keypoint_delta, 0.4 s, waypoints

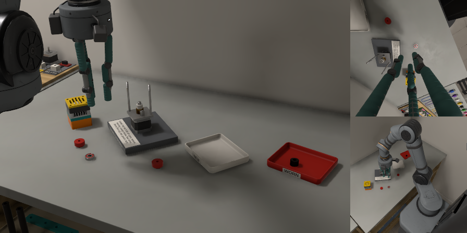R -181 391 873, 1 100 0, -37 0 -93, 31. Base. Camera 535, -1 46 89, 100 3 0

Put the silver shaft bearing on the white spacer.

R474593477499500499499499499 B500500500
